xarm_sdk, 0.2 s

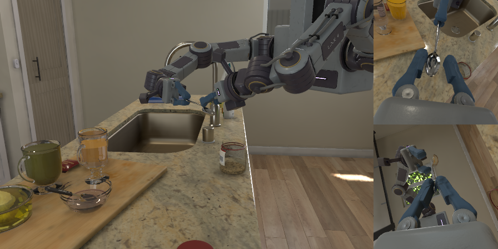R 500 -38 246, -11 98 -18, 2 -18 -98, 1. L 486 80 260, 11 -90 -43, -99 -12 0, 26. Base. Camera 915 752 409, -45 -85 -26, -88 47 -1
right.set_servo_cartesian([499.6, -37.8, 245.8, -100.6, -0.1, 6.3])
right.set_gripper_position(14)
left.set_servo_cartesian([485.6, 79.7, 259.6, -179.9, -64.7, -83.0])
left.set_gripper_position(307)
base.move(0.0, 0.0, 0.0)

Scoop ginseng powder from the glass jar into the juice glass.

right.set_servo_cartesian([500.0, -37.8, 246.1, -100.6, -0.2, 6.2])
right.set_gripper_position(5)
left.set_servo_cartesian([486.0, 79.6, 259.7, -180.1, -64.7, -83.0])
base.move(13.3, -45.3, 6.9)
